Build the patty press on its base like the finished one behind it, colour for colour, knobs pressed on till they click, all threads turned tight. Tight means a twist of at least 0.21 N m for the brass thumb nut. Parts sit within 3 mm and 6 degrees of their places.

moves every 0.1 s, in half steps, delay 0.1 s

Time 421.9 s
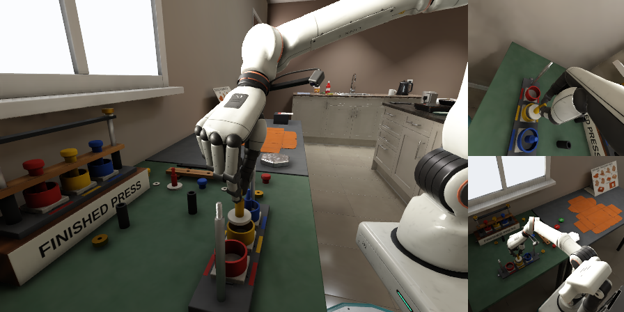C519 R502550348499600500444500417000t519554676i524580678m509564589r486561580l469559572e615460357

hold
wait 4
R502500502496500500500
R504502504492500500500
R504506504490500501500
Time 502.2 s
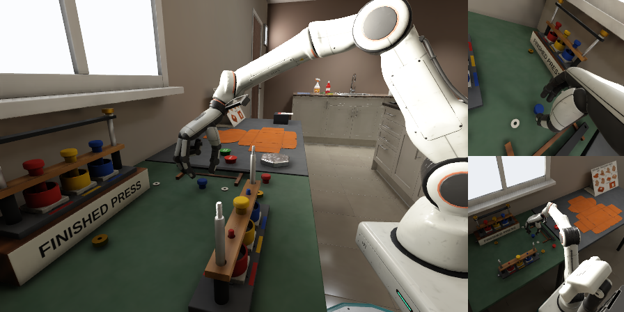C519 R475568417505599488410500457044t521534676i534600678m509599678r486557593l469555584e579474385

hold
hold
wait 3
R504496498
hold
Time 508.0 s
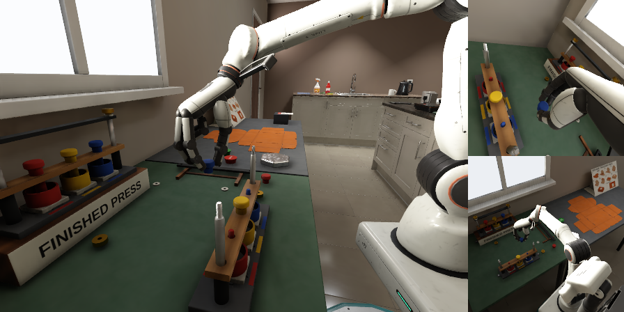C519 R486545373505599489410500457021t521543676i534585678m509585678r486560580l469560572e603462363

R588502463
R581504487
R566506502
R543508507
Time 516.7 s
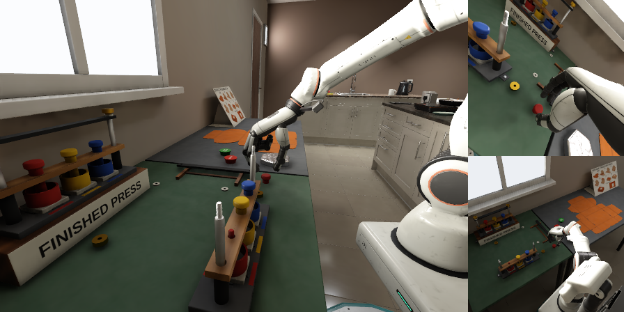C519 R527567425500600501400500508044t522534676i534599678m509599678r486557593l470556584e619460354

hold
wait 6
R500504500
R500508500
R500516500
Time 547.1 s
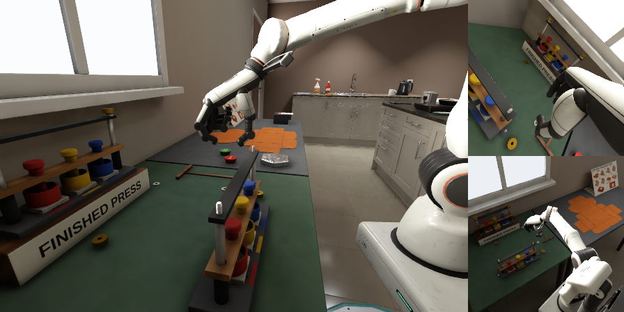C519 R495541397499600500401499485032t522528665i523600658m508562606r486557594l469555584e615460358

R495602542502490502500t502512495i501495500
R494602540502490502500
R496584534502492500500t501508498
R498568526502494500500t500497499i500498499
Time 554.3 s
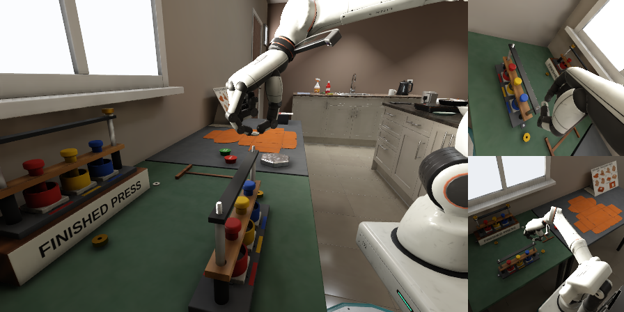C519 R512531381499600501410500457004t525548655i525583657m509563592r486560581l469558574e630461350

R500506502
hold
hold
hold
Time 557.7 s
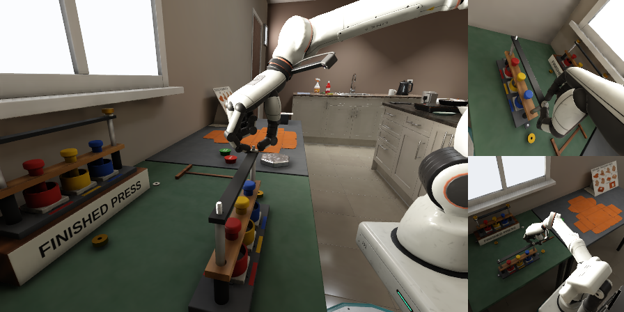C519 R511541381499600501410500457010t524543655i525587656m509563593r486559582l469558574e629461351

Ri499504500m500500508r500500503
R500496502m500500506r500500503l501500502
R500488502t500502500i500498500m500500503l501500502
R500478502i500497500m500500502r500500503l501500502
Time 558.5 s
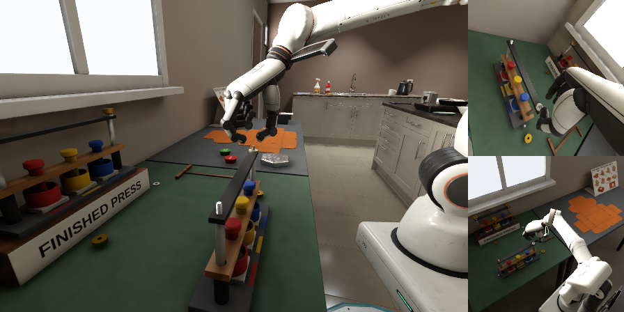C519 R509534382499600501408499461012t524543655i524592657m509562605r486558592l469556582e629461351

R413488545500548500500
R399496552500554502500l501499501
R393498557500552502500l500499501
R391498557502550504500
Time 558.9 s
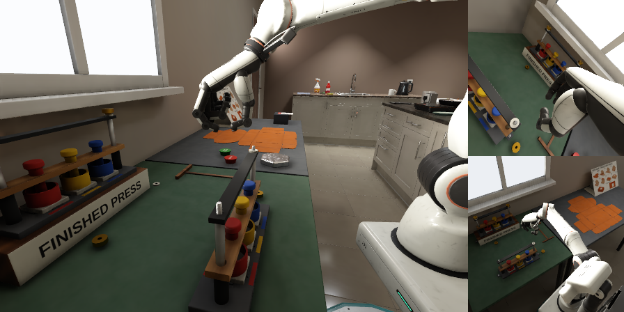C519 R494531390501600500401501488012t524543655i524591657m509562605r486557594l470556584e618460357

R393500557504548504500
R397508554504542504500
R405520550502534504500
R415542545502526504500
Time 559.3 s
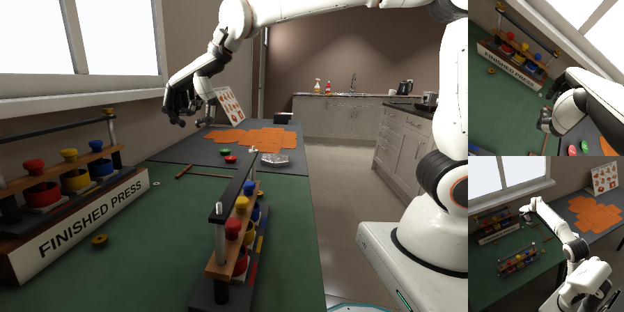C519 R468531404501600500404501528012t524543655i524591657m509562605r486557594l469555585e598463364

R426566541504518504500
R436588536
R446598529502502504500
R450604529
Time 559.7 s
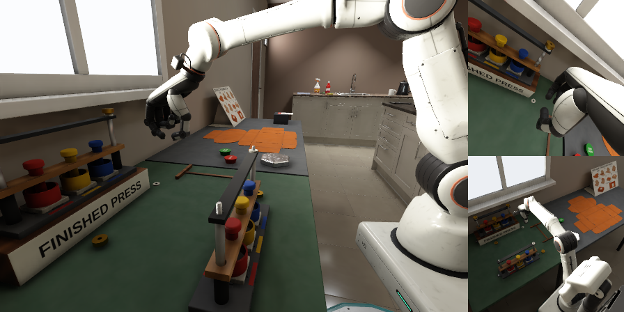C519 R453542412500600500409500541012t524543655i524591657m509562605r486557594l469555585e580469370

R450604529
R454598527
R463582520
R475560516
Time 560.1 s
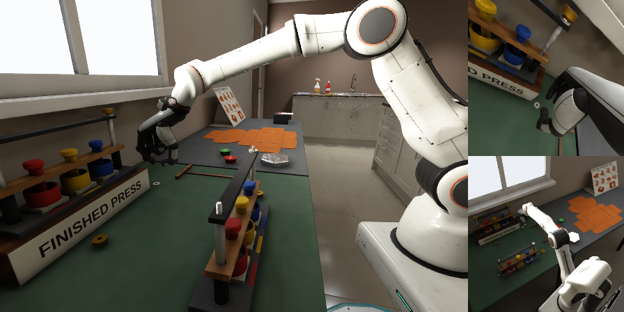C519 R440567419500600500409500541012t524543655i524591657m509562605r486557594l469555585e567478375

R487540509
R496522504
R500514502
R502508500
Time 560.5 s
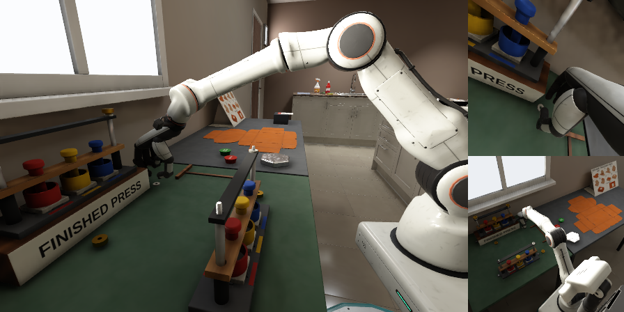C519 R436577422499600500409499541012t524543655i524591657m509562605r486557594l469555585e561483377

R502504500500502500500
hold
hold
hold
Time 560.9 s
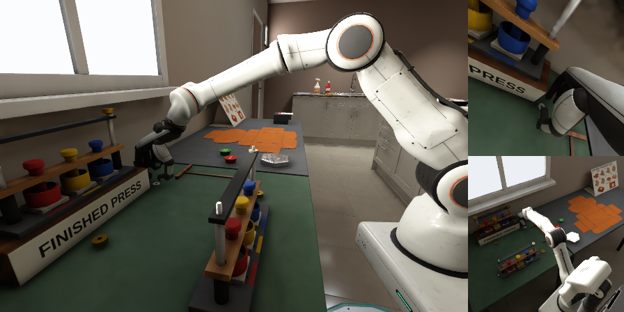C519 R436578422499600501409499542012t524543655i524591657m509562605r486557594l469555585e561484378

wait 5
R502502500
R502506500500498500500
R504512500
R504516500
R504514500
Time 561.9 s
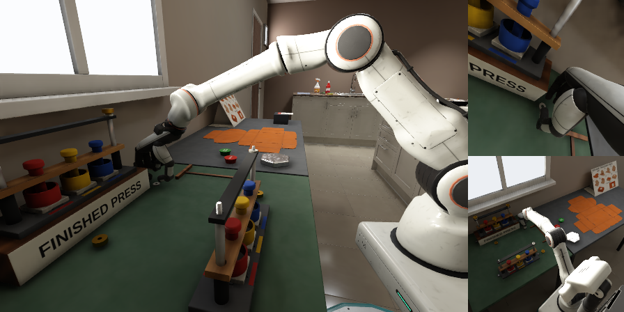C519 R436580422499600501409499541012t524543655i524591657m509562605r486557594l469555585e561484378

R502508500
R502502500
R502500498
hold
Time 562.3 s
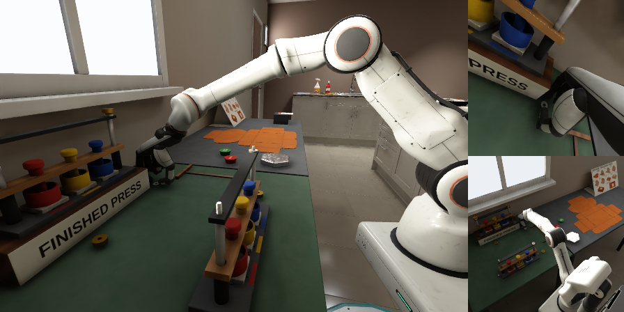C519 R436582422499600500409499541012t524543655i524591657m509562605r486557594l469555585e560484378

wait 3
R502500500
hold
R502502500
hold
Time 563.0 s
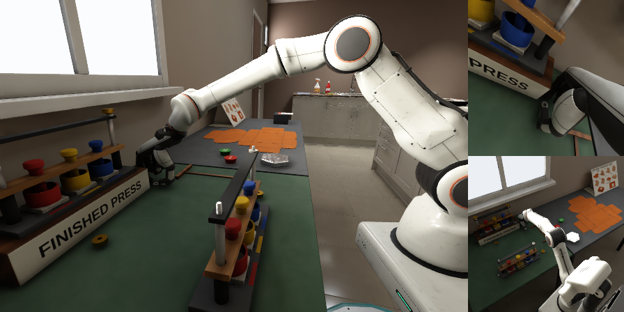C519 R436583422499600501409499541012t524543655i524591657m509562605r486557594l469555585e560484378

R502500500t500502500i500497500
Rt500504500i501495500
Rt500504500i501495500
Rt500503500i501494500
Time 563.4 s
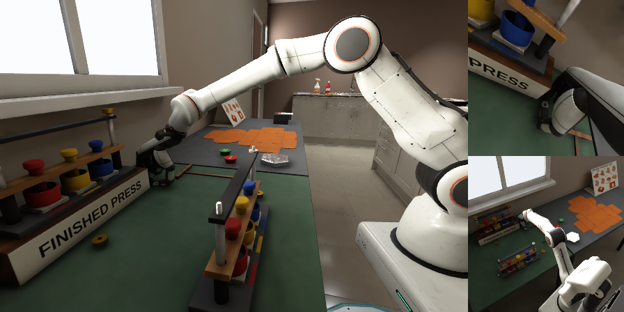C519 R436583422499600501409499541009t524545655i525589657m509562605r486557594l469555585e560484378

Rt500502500i500495500
Rt500502500i500495500
Rt500503500i500495500
Rt500499499i500499499
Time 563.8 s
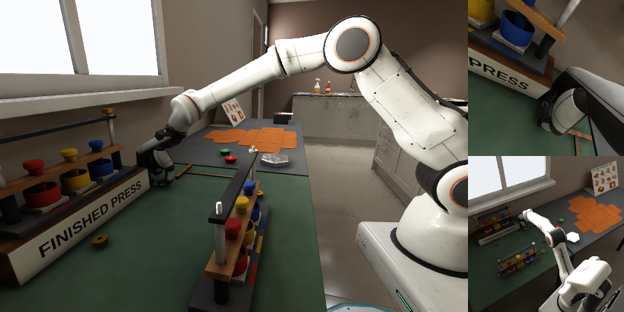C519 R436583422499600501409499541003t524548655i525583657m509562605r486557594l469555585e560484378

Rt501502498i501497498m500500498r500500498l501501499
R502502500t501503497i501496497m500499495r500500496l501501496
Rt501505498r500500496
Rm500500495r500500496l501501496
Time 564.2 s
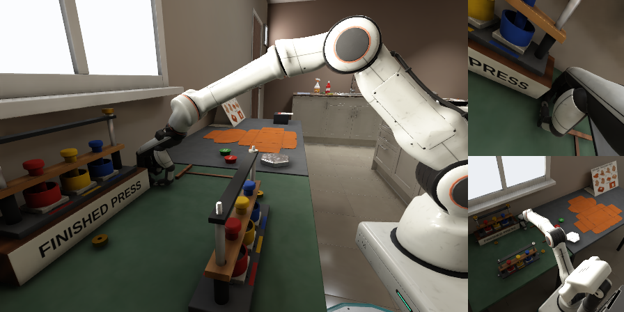C519 R436583422499600501409499541004t525547655i526582657m509562603r486557592l470556583e560485378

Rm500500495r500500496l501501497
Rt500504499r500500496l500501497
Rm500500496r500501496l500500497
Rm500500496r499501496l500501497
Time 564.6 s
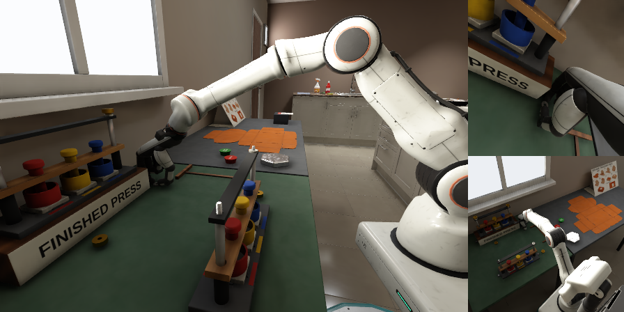C519 R436583422499600501409499541003t525547655i526582657m509562597r486557587l470557579e560485378

Ri500497499m500501497l500501497
Rt500503499r499502499l500501499
Rm500501501r500502501l501500501
R502498500m500500502r500501502l501499502
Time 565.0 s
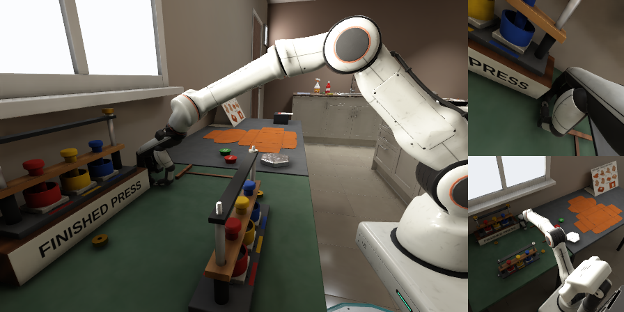C519 R436583422499600500409499541004t524547655i526582657m509562593r486558583l469558575e560485378

R502494500
R502488500t501504499
R506470498500498500500t501503499
R512452495m500500501
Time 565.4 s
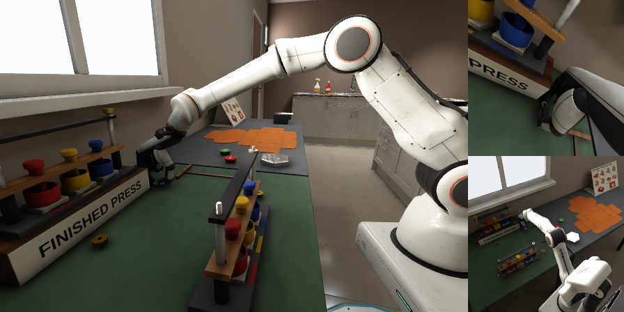C519 R436582422500600500409499541004t524547655i525582657m509562595r486559585l470557577e560484378

R522428495500496500500
R530412494502492500500r500500501
R538400492500490500500
R543394487500490498500
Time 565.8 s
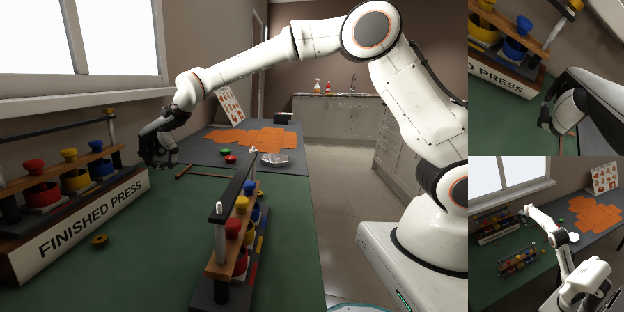C519 R440568421499600501407499538004t525547655i525582657m509562595r486559585l470557577e567478376

R547390487500490498500
R547392487500490498500t500504499r500501499
R547398483498488498500t500504498i500496498m500501499r499501498l500500499
R548408473498484498500t501505498i501496498m500501498r499501497l500501498
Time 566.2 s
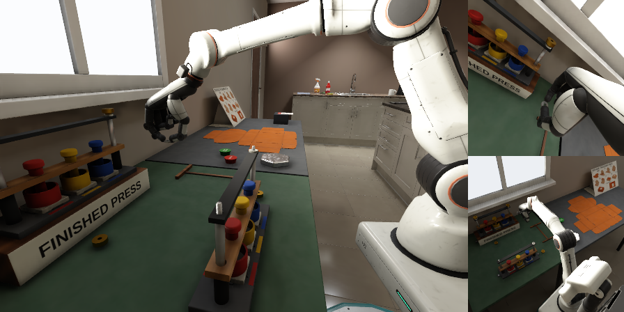C519 R451543418499600502405498530004t524547655i525582657m509562595r486559585l470557577e579471372

R551428455500478498500t501505498m500501497
R554452433500472498500r500501498l501501498
R557474414498466496500
R558488402498462496500
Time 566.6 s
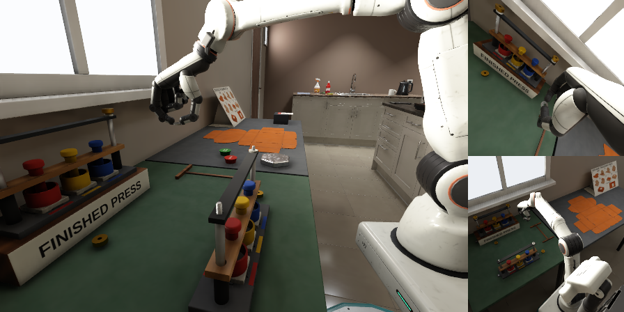C519 R462529406499600502401498512004t525547655i526582657m509563593r486560583l469559575e591465368

R560494396498462498500
R558496394498462498500
R554496395498462498500
R550498393498460498500
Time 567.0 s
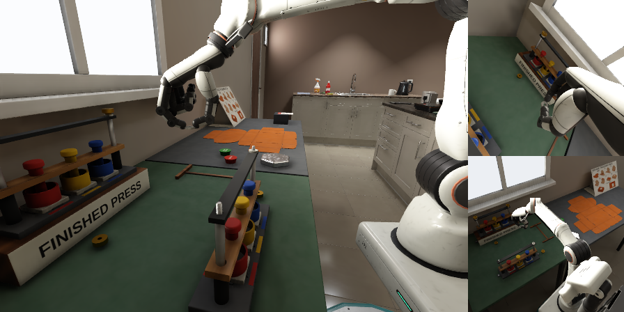C519 R474528384499600503401499484004t525547655i526582657m509563592r486560582l470559574e604461361

R543500389498460498500
R537502388496462498500
R535502386496462496500
R533502388498462498500
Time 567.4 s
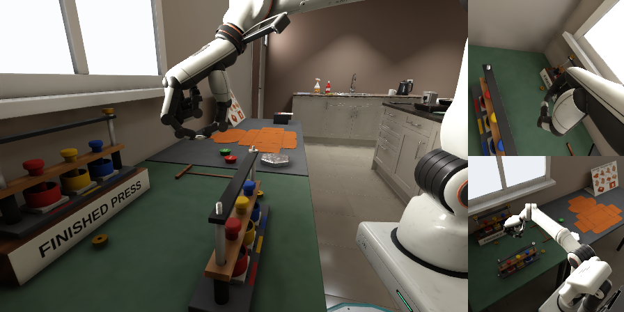C519 R482528360498600502410500456004t525547655i526582657m509563592r486560582l470559574e612460358

R533504386498462498500
R533504384496462498500
R531502388496462498500
R532502394498464498500
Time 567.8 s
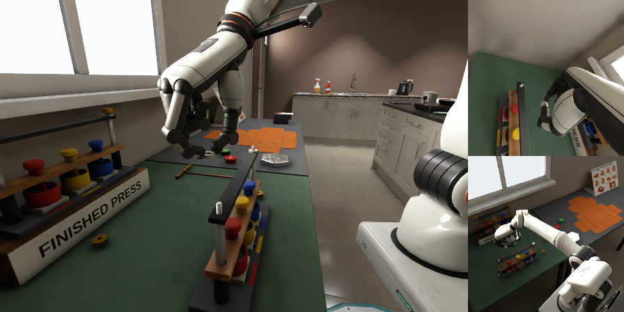C519 R489529335499600502426500433004t525547655i526582657m509563592r486560582l470559574e614460357

R526504408498468498500
R520506429496476498500
R511510457496486500500
R507512482496494500500
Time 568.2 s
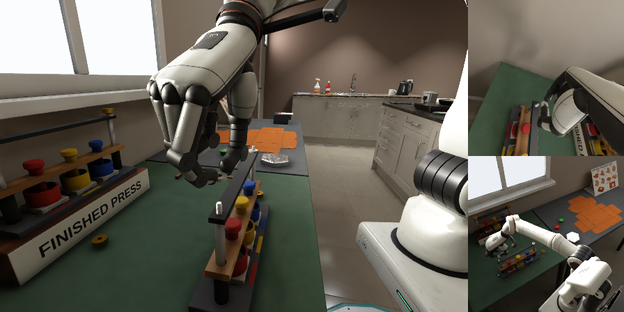C519 R494530318499600502441501419004t525547655i526582657m509563592r486560582l470559574e612460356

R504510494t500504498m500500499r500500499
R502508500t500503499i500497499m500500501r500500501l500499501
R502506502m500499502r500499502l500499502
R502504502m500499503r500499503
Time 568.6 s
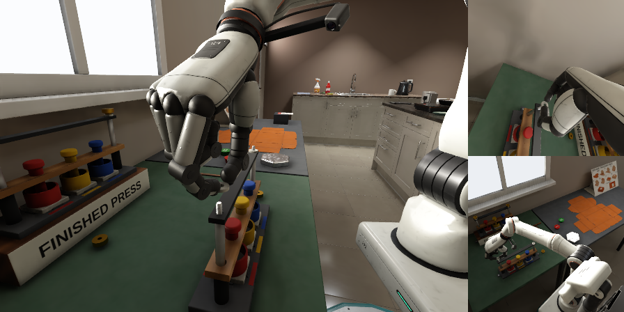C519 R494533315499600501443500418004t524547655i526582657m509563592r486560582l469558575e612460356

Rm500500503l501499502
hold
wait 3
R500498504
hold
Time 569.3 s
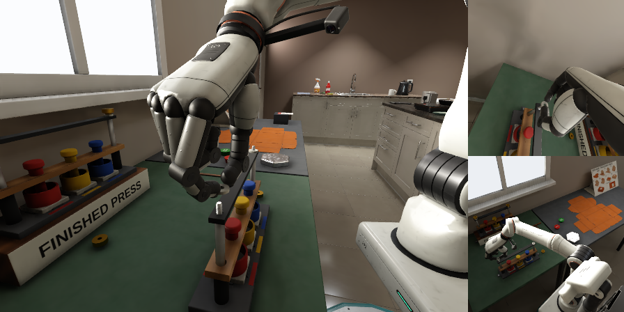C519 R494533315499600501443500418004t524547655i525582657m509563596r486559585l470557577e612460356

R502500502
hold
hold
hold
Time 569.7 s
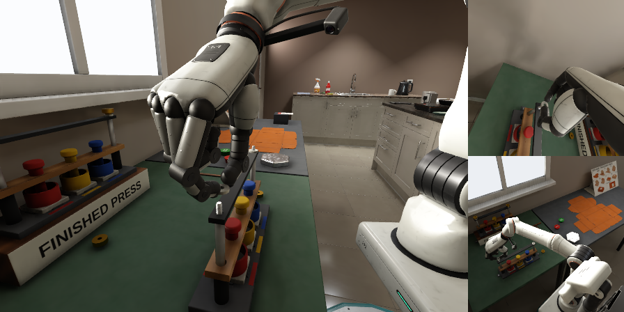C519 R494533315499600501443500418004t524547655i525582657m509563596r486559585l470557577e612460356

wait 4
R500500502
R498504500
R498510500
R500516500
R500516502
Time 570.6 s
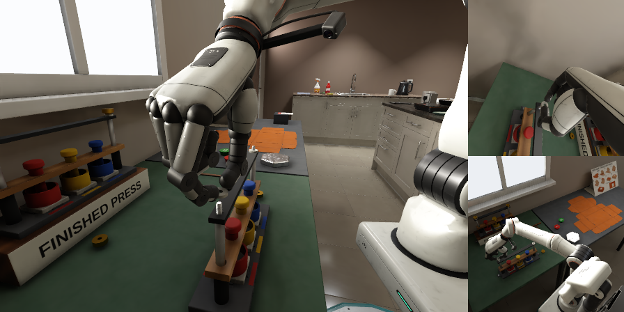C519 R494535315499600501443500418004t524547655i525582657m509563596r486559585l470557577e611460356

R500514502
R502512502
R502512502
R502512502
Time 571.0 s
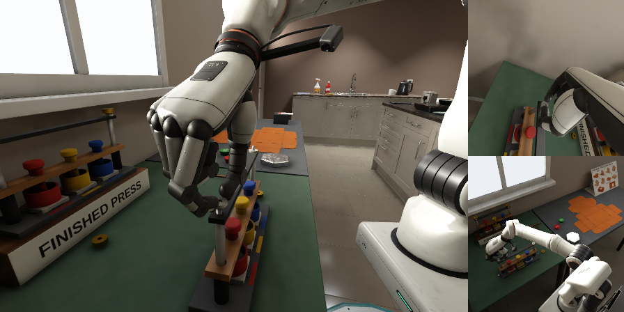C519 R494538315499600501443500418004t524547655i525582657m509563596r486559585l470557577e611460356

R502512502
R502508500
R500504500
R500502502
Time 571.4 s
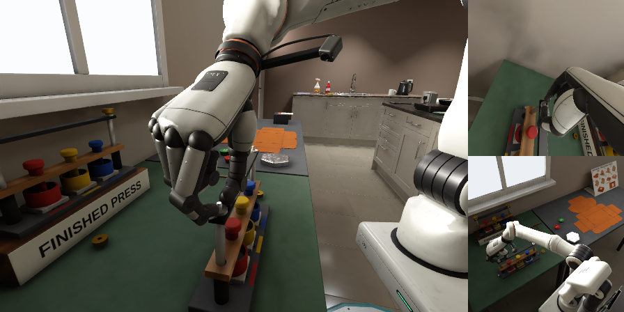C519 R494541315499600501443500418004t524547655i525582657m509563596r486559585l470557577e610461356

hold
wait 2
Rt500502499i500498499
Rt500501500i500499500
Rt500499500i500501500
